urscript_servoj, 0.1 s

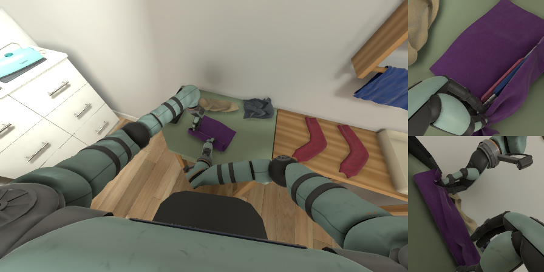R joints 51 6 -95 85 29 -133 151, 412 20 795, 52 -25 -82, 84 -4 54, 40, tips 13 13 104, 18 65 105, 4 66 105. L joints 55 16 -37 52 82 -108 40, 506 119 801, -61 20 -77, -67 39 63, 0, tips 13 -35 103, 18 -46 104, 3 -46 103. Torso joints 288. Base. Camera 107 10 1401, 52 8 -85, 13 -99 -1
servoj([0.8963, 0.1126, -1.6620, 1.4802, 0.5135, -2.3190, 2.6435]) # right
rq_move(129) # right
set_thumb([0.013, 0.013, 0.104]) # right
set_index([0.018, 0.065, 0.105]) # right
set_middle([0.004, 0.066, 0.105]) # right
servoj([0.9537, 0.2776, -0.6390, 0.9034, 1.4289, -1.8804, 0.6898]) # left
rq_move(255) # left
set_thumb([0.013, -0.035, 0.103]) # left
set_index([0.018, -0.046, 0.104]) # left
set_middle([0.003, -0.046, 0.103]) # left
set_torso([0.288])
set_base([0.000, 0.000, 0.0000])

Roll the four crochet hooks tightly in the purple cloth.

servoj([0.8927, 0.0949, -1.6652, 1.4448, 0.4961, -2.3244, 2.6536]) # right
set_middle([0.004, 0.065, 0.105]) # right
servoj([0.9531, 0.2783, -0.6389, 0.9050, 1.4292, -1.8810, 0.6904]) # left
set_thumb([0.014, -0.043, 0.100]) # left
set_index([0.017, -0.040, 0.102]) # left
set_middle([0.003, -0.045, 0.103]) # left
